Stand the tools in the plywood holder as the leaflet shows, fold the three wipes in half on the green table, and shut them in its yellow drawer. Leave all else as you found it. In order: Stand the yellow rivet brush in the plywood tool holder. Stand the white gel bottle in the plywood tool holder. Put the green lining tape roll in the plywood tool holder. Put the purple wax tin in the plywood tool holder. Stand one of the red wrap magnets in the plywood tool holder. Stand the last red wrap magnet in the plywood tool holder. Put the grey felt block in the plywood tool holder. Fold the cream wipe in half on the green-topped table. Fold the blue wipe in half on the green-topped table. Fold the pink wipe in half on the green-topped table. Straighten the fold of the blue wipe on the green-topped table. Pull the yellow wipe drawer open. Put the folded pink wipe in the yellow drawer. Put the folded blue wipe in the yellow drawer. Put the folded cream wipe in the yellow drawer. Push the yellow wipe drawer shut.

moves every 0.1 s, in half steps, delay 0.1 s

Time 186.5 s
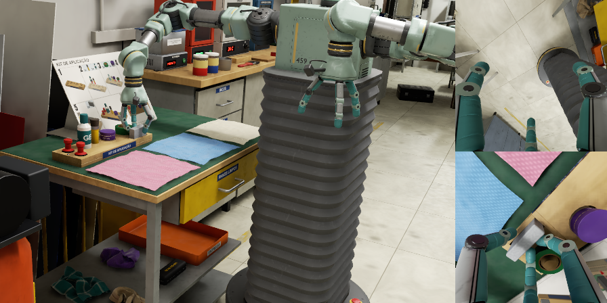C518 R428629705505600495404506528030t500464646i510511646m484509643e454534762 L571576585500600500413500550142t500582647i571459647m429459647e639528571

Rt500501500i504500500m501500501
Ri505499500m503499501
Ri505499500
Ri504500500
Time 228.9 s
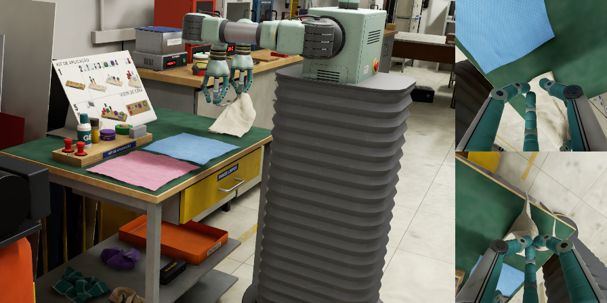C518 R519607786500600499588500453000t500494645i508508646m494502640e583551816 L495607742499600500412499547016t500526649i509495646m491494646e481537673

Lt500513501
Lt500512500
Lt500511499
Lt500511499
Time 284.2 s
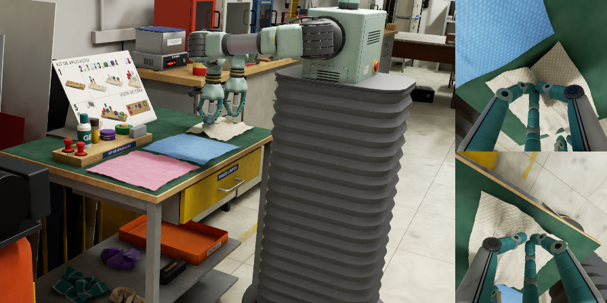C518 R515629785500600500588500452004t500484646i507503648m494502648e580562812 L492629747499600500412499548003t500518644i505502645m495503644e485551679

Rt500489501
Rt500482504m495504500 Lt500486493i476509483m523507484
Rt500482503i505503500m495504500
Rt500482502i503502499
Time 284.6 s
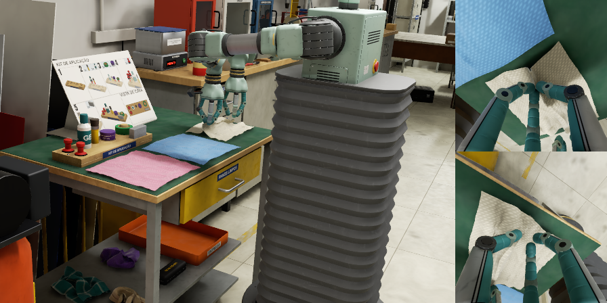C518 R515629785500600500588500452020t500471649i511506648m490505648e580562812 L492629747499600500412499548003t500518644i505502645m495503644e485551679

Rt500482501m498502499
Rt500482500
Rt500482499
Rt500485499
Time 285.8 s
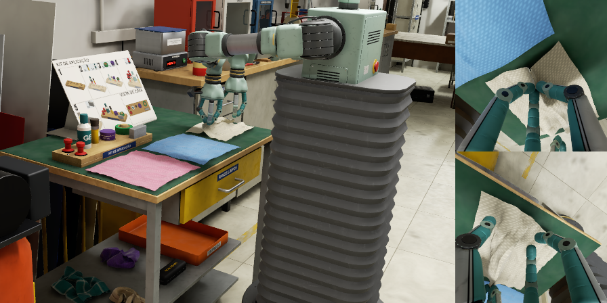C518 R515629785500600500588500452053t500426649i514508647m487508647e580563812 L492629747499600500412500548003t500518644i505502645m495503644e485551679

R509502492t500495499 L504504495
R513504490t500495499 L505510497
R516508488t500495499 L507514496
R518510487t500495499 L509516495
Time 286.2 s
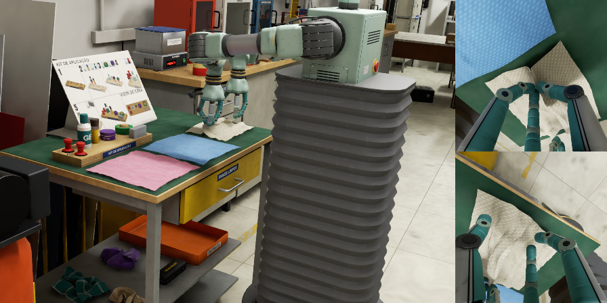C518 R516630784500600500588500452058t500420647i514508647m487508647e581563812 L492631747500600500412500548003t500518644i505502645m495503644e485552679

R518514487t500495498 L509518495
R518518487t500495498 L509518495
R515520489t500497499 L509518495
R509518492 L507516496
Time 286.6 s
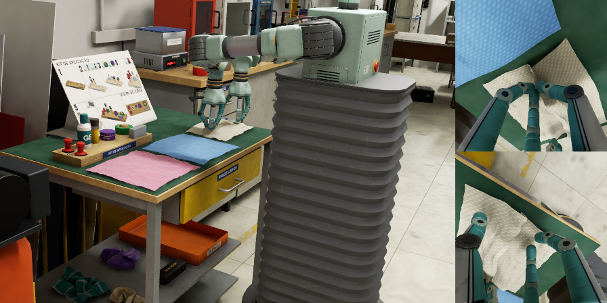C518 R519633783500600500588500452062t500414645i514508647m487508647e582565812 L494634747499600500412499548003t500518644i505502645m495503644e486554679

R504514495 L507512496
R502512496 L505508497
hold
R501502497
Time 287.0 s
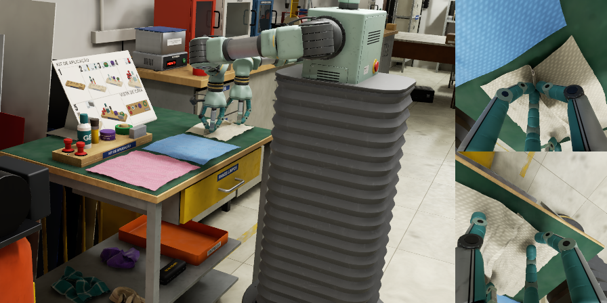C518 R520636782500600500588500452062t500413645i514508647m487508647e583567812 L495637746499600500412500548003t500518644i505502645m495503644e486556679

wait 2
R501498497
R501504497
R501510497
R501512497
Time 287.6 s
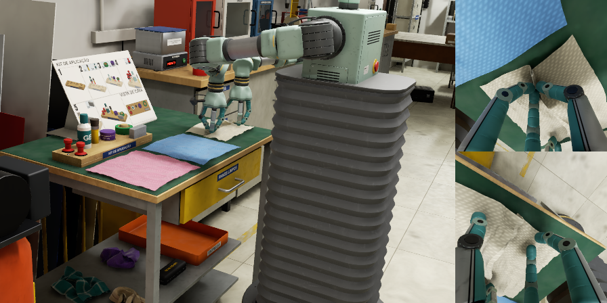C518 R520637782500600500588500452062t500413645i514508647m487508647e583567811 L495637746499600500412499548003t500518644i505502645m495503644e486556679

R502512499
R502512499
R502510499
hold
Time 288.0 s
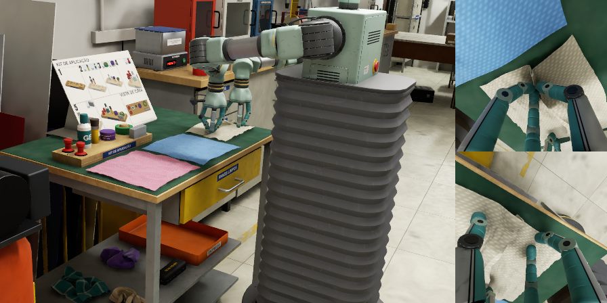C518 R520639782500600500588500452062t500413645i514508646m487508646e583568811 L495637746499600500412499548003t500518644i505502645m495503644e486556679

R501508497
R501506497
R502504499
hold
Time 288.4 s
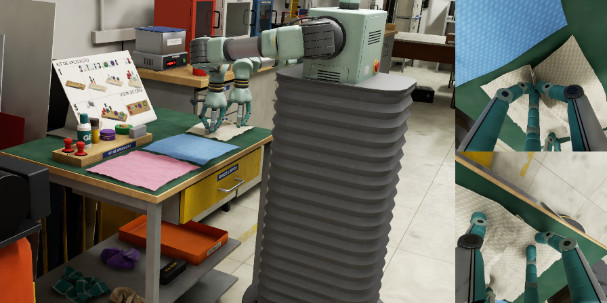C518 R520639782500600500588500452063t500413645i514508646m487508646e583568811 L495637746499600500412499548003t500518644i505502645m495503644e486556680

L501498497
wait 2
Rt500510501i497498500m503497500
hold
Ri499499500m504497500
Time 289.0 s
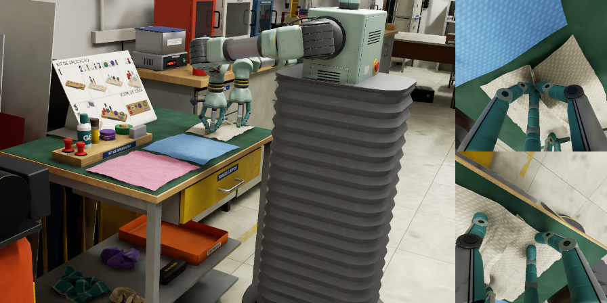C518 R520638782500600500588500452057t500421647i514508647m487507647e583568811 L495637746499600500412499548003t500518644i505502645m495503644e486556680

Rt500510500i501501500m499500500
R502504499t500516500m499500500
R502504499t500516500
Rt500513499
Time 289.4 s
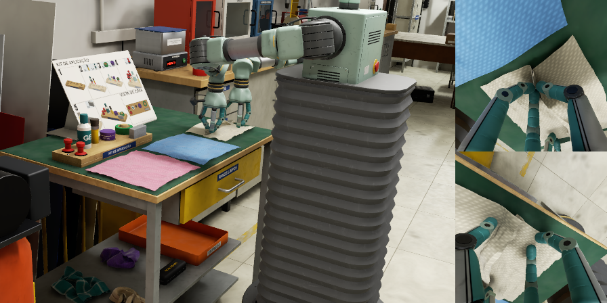C518 R520638782500600499588500453049t500434647i514508646m487508646e583568811 L495637746499600500412499548003t500518644i505502645m495503644e486556680

Rt500510500
Rt500508500
R502504499t500506500
Rt500505500
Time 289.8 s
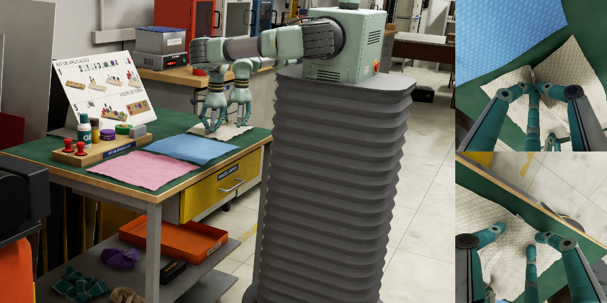C518 R520638782500600499588500453040t500446647i514508646m487508646e583568811 L495637746499600500412499548003t500518644i505502645m495503644e486556680

Rt500505500
Rt500505500
Rt500505500
Rt500505500
R503506498t500505500
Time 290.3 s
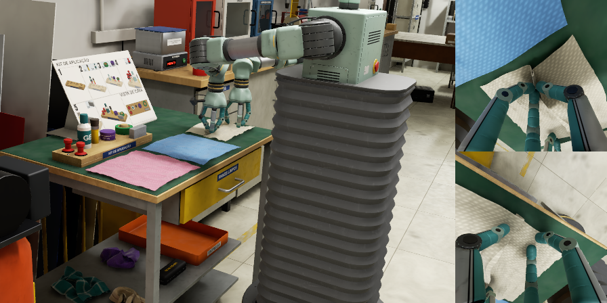C518 R519638782500600500588500453036t500454647i514508646m487508647e583568811 L495637746499600500412499548003t500518644i505502645m495503644e486556679

Rt500505500
R503504498t500505500
Rt500505500
Rt500505500
Rt500505500
Rt500506499
Rt500502499
Rt500507499i493495497m507495497
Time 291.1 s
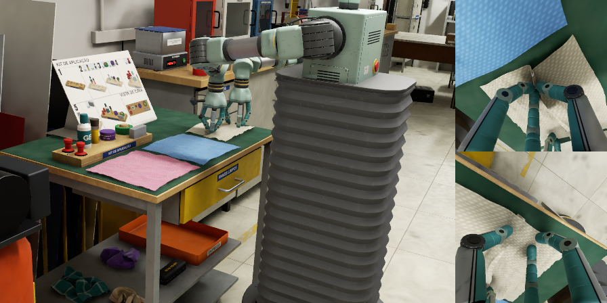C518 R519638782499600500588501453033t500458647i514509646m487509647e583568811 L495637746499600500412499548003t500518644i505502645m495503644e486556680

R503506498t500513497i484490491m516490490
Rt500521494i477486484m524486483
R505504497t500520494i481489487m519488486
Rt500515496
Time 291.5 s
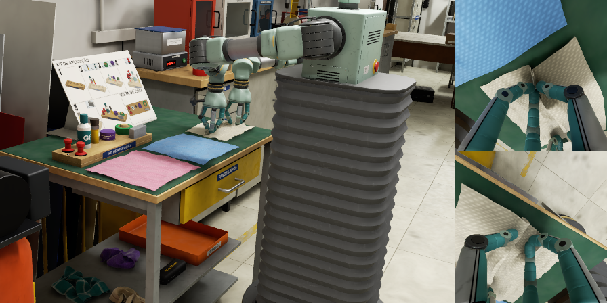C518 R519639783499600500588500453008t500475642i506497640m496497640e583569811 L495637746500600500412500548003t500518644i505502645m495503644e486556679

R502500496i482496491m518495491
R501502497t500504500i481496491m519496491
R501504497t500504500i480496490m521495490
R501506497t500505499i479495489m521495488
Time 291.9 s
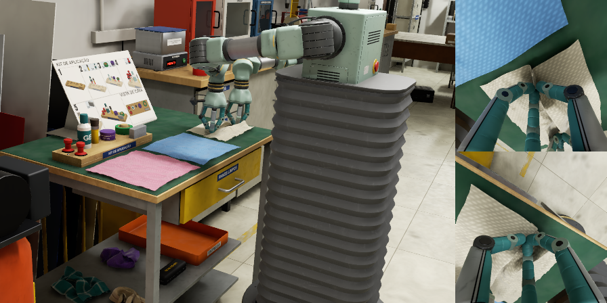C518 R520639782500600500588500452005t500481641i506496642m496495642e583569811 L495637746499600500412499548003t500518644i505502645m495503644e486556679

Rt500506498i477495487m522494486
R502506499t500506498m523494486
Rt500506498i476495486
Ri476494486m524494485
Rt500507497i475494485m525494484
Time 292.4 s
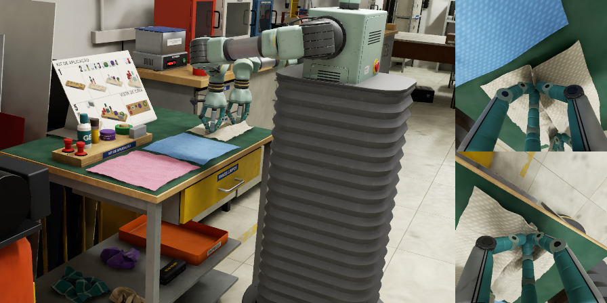C518 R520639782499600500588500452005t500483642i506495643m496494643e583569811 L495637746499600500412499548003t500518644i505502645m495503644e486556680

Rm525493484
Rt500507497i475494484
Rt500507497i474494484m526493483
hold
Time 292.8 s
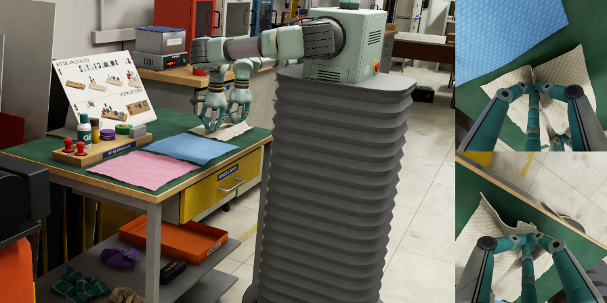C518 R520639782499600500588500452005t500484642i506495644m496494644e583569811 L495637746499600500412499548003t500518644i505502645m495503644e486556680

hold
Ri473493483m526493482
R502508499t500508497
R502506499m527493482 L501494497
R501500497i473493482 L501488497
R501494497t500509496 L499482498
R502484499i472493481 L499476498
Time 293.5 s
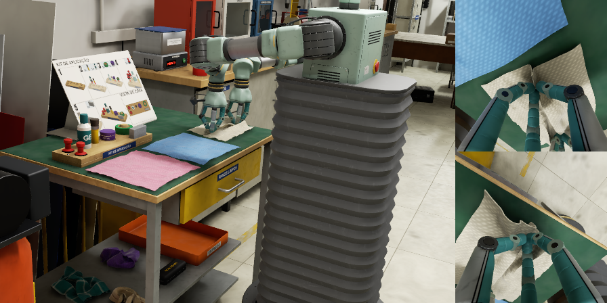C518 R520638782500600500588500452005t500484643i506494646m496494646e583568811 L495636746499600500412499548003t500518644i505502645m495503644e486555679

R502474499m528492480 L501468497
R502462499i472492481 L502462496
R498456497t500509496 L502458496
R498454497i471492480 L502456496
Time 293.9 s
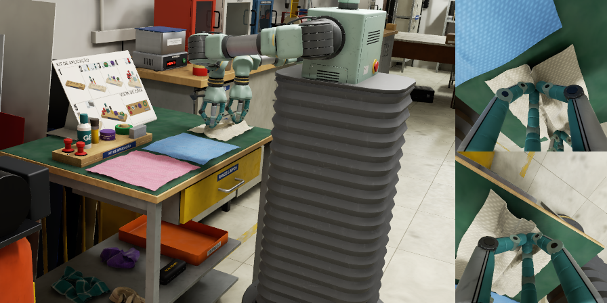C518 R520635783500600500588500452005t500484643i505494646m496494646e583567812 L495631746499600500412499548003t500518644i505502645m495503644e485553679

R497462499t500497504i495506501m504506501 L501462497
R497474499i498508500m501508500 L501476497499500498500
Rt500499503
R501494497t500503501
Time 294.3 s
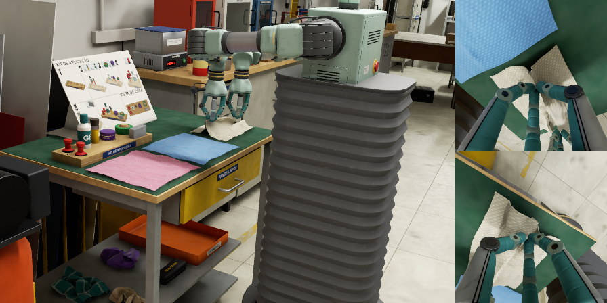C518 R519629783500600500588500452005t500481646i506500648m494500648e583563813 L494626746500600500412500548003t500518644i505502645m495503644e484549679

Rt500505500
Rt500506500
R499498498t500506500m503500499
R496498500t500505500 L501500497
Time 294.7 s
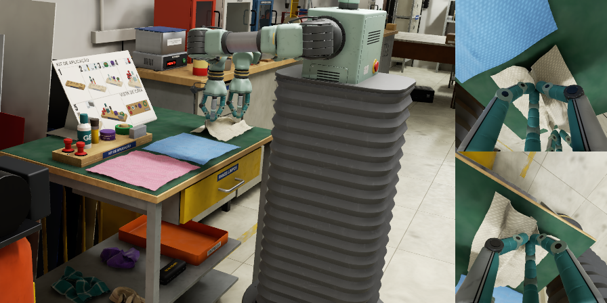C518 R519629783500600500588500452001t500488647i506502648m493502648e583563813 L495626746500600500412500548003t500518644i505502645m495503644e484549679

R490498503t500505500 L501502497
R486496508t500506500 L501506497
R479496512t500506500 L499510498
R472496516t500505497i492496496m508496496 L499512498
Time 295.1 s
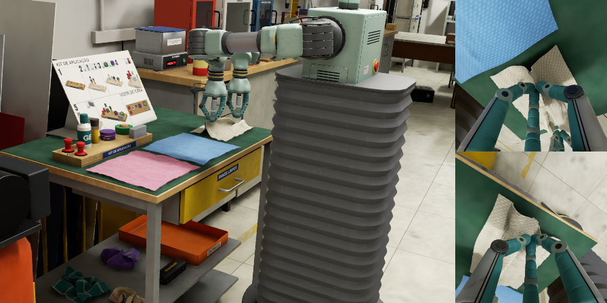C518 R517629784500600500588500452000t500491648i507504648m493503648e582563812 L495627746500600500412500548003t500518644i505502645m495503644e485549679

R467498519t500504497i493496496m507496496 L499516498
R462498522 L499518498
R460498523t500505498i493496496m507496496 L499520498
R458500524 L499520498
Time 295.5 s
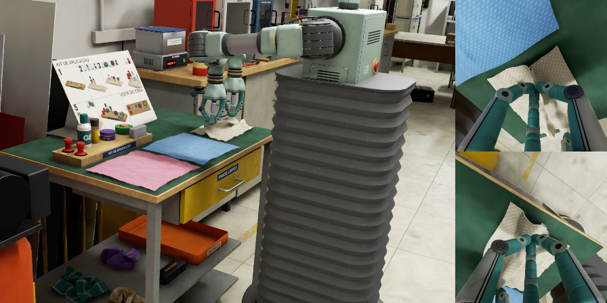C518 R511629788500600499588500452000t500492647i506503648m494503648e577562811 L494630747500600500412500548003t500518644i505502645m495503644e485552679

R461506525 L499520498
R467516519 L497518499
R477524513 L497516499
R489528504i494496496 L499514498
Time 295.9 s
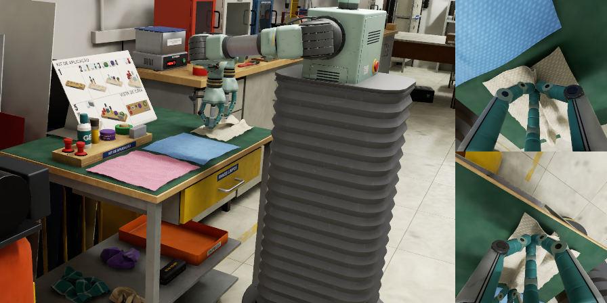C518 R505631792500600499588500452000t500492647i506503648m494503648e574562809 L494633747500600500412500548003t500518644i505502645m495503644e486554680

R497526502m506496496 L501512497
R500522500 L501508497
R501516497 L501504497
R501508497
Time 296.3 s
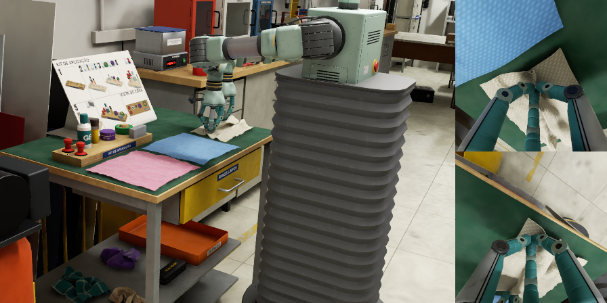C518 R504636792500600500588500452000t500492647i506503647m494503648e572564807 L493636747500600500412500548003t500518644i505502645m495503644e486555680

Rt500509495i487492492m514492492
Rt500516490i478487485m522487485 L501498497
Rt500520487i473484479m528484479
hold
Rt500520488i473485479
R501500497t500516491i480488485m521489484
R501504497t500509495i488493492m512493491
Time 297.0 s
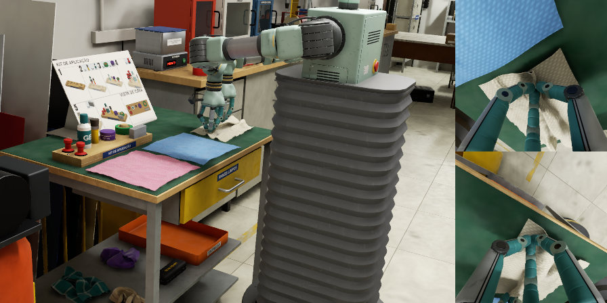C518 R504637792500600500588500452000t500493647i505502647m495502648e572565807 L493636747500600500412500548003t500518644i505502645m495503644e486556680

R501508497t500503498i496497497m504497496
R501508497i493496496m508496496
R501508497t500512493i483490489m517490489
R501508497t500519488i475486481m526486481
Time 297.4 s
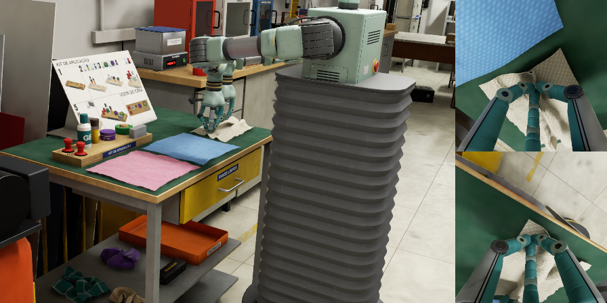C518 R504638792500600500588500452000t500492647i506503647m494503647e572566806 L493636747500600500412500548003t500518644i505502645m495503644e486556680

R502508499t500520488i474485479m527485479
R502506499
R502504499
Ri473486479
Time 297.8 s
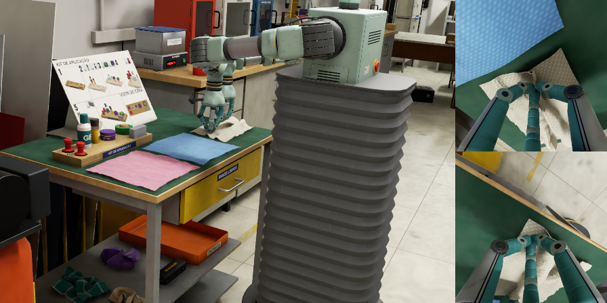C518 R504638792500600500588500452000t500493646i505502647m495502647e572566806 L493636747500600500412500548003t500518644i505502645m495503644e487556680

hold
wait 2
R501502502
R497502502
R491502505
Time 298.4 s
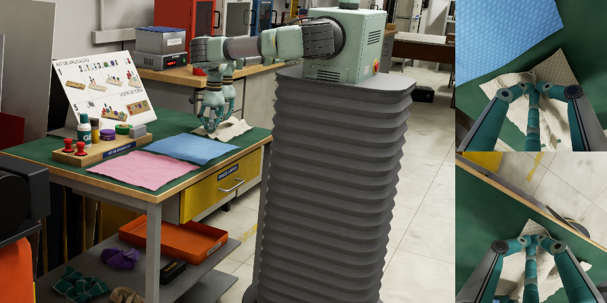C518 R504638792500600499588500453000t500493646i505502647m495502647e572566806 L493636747500600500412500548003t500518644i505502645m495503644e487556680

R488504507
R483504510i473485479
R479502512m527484479
R476502514
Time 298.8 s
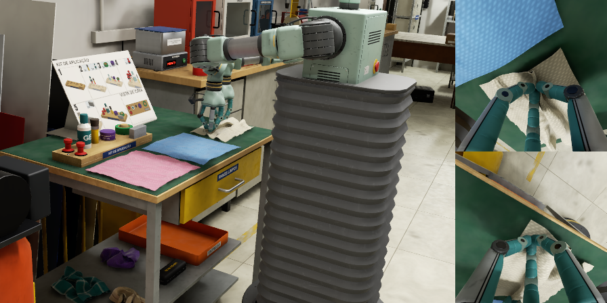C518 R502638793500600499588500452000t500494646i505503647m495503647e570566805 L493636747500600500412500548003t500518644i505502645m495503644e487556680

R474502515
R474502515
R474502515
R475502512
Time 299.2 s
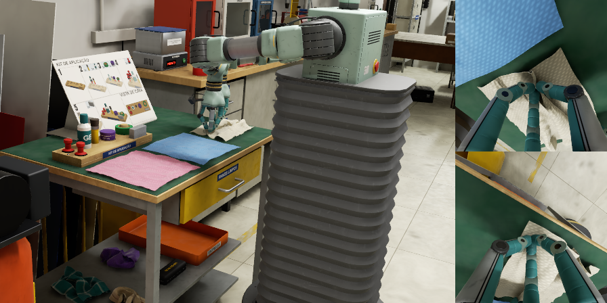C518 R498638796500600499588499452000t500494646i505503647m495503647e567565803 L493636747500600500412500548003t500518644i505502645m495503644e487556680

R476502514
R473502513
R474502515
R474502515
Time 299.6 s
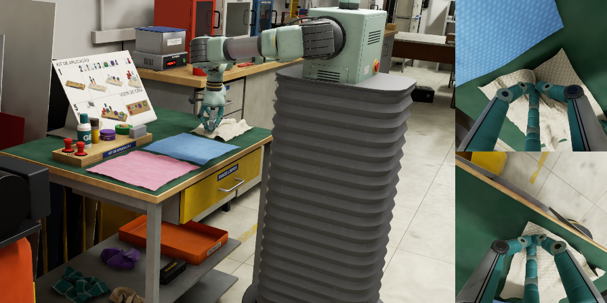C518 R494638798500600499588499452000t500494646i505503647m495503647e563565801 L493636747500600500412500548003t500518644i505502645m495503644e487556680

R474502515
R476502514
R477502513
R481502511
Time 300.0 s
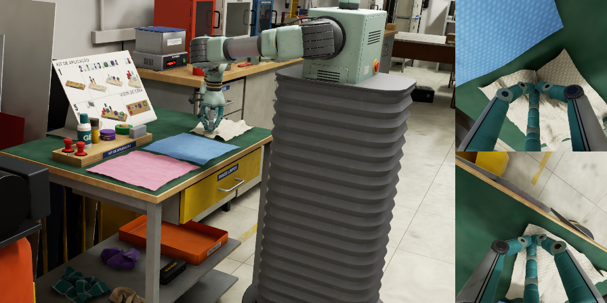C518 R489638800500600499588499452000t500494646i505503647m495504648e559564797 L493636747500600500412500548003t500518644i505502645m495503644e487556680

R483502510
R487502510
hold
R496504505
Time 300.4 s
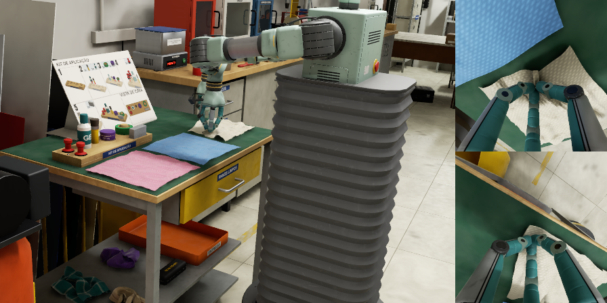C518 R486638801500600499588499453000t500494646i505503647m495504648e555563794 L493636747500600500412500548003t500518644i505502645m495503644e487556680

hold
hold
hold
R499496503i474485480m526484480
R501490502t500510493i483490487m516489487
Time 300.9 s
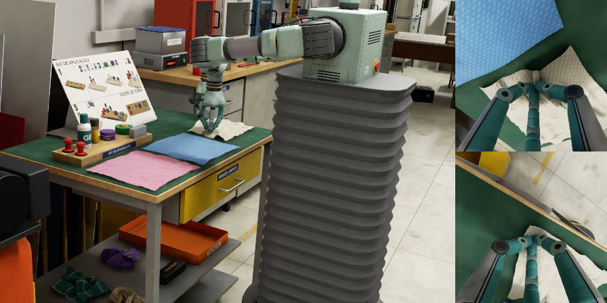C518 R486638802500600499588499453000t500494646i506503647m496504648e555563794 L493636747500600500412500548003t500518644i505502645m495503644e487556680

R505480497t500499499i498499496m502498496
R516470491t500493501i506504499m493504499
R528470481
R544478472
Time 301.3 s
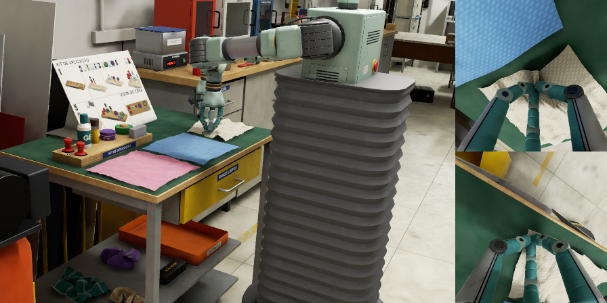C518 R486636802500600500588500453001t500491646i507503646m493504646e556562796 L493636747500600500412500548003t500518644i505502645m495503644e486556680

R554488466t500498500i503502501
R561496462502500499500
R561498462
R563498461
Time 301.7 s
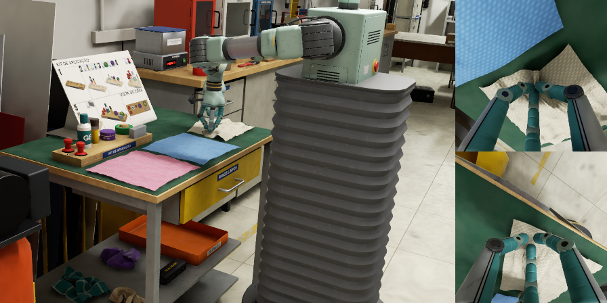C518 R494634797500600500588500452011t500486647i512507647m488507647e564562802 L493636747500600500412500548003t500518644i505502645m495503644e486555680

R563496461
R563496461
R560496463500500500500
R555496464
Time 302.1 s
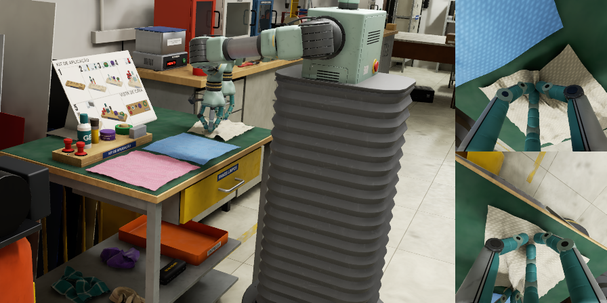C518 R504634791500600501588501453011t500486647i512507647m488507647e572563808 L493636747500600500412500548003t500518644i505502645m495503644e486556680

R549498469
R540502473
R530506480
R518508487
